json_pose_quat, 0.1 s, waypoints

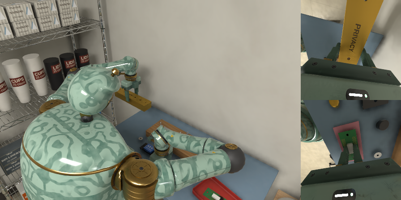R 339 -102 876, -1 0 -100, 100 3 -1, 15. L 539 286 1024, 0 1 -100, 100 0 0, 60. Base. Camera -195 -528 1714, 62 56 -55, 67 -74 -1
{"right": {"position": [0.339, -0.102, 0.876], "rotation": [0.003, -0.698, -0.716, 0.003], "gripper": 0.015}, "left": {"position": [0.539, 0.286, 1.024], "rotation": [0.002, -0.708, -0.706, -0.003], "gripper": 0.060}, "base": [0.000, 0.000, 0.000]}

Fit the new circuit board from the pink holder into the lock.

{"right": {"position": [0.345, -0.099, 0.891], "rotation": [0.003, -0.692, -0.722, 0.002], "gripper": 0.010}, "left": {"position": [0.538, 0.286, 1.025], "rotation": [0.001, -0.711, -0.704, -0.004], "gripper": 0.049}}
